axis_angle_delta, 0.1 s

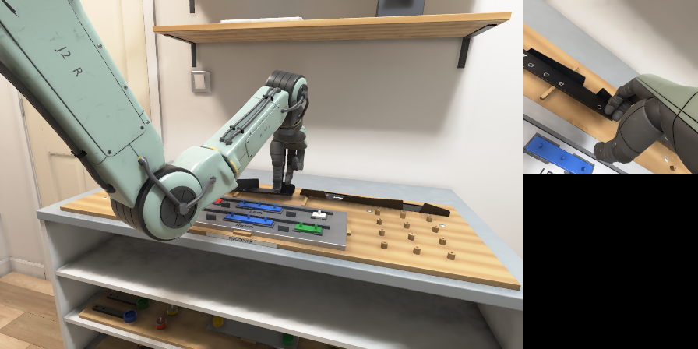R 633 235 85, -4 1 -100, 78 62 -2, 53, tips 20 15 149, 31 89 150, 8 86 150, -14 48 80. Base. Camera 157 -350 312, 55 79 -27, 82 -57 3

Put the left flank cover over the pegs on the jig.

position: -0.3 2.2 0.1; rotation: -0.87 0.49 -0.01 1.2; gripper: 3.5; thumb: 0.0 1.1 0.0; index: 0.0 -1.1 0.0; middle: 0.0 -0.9 0.0; ring: 0.0 0.0 -0.1
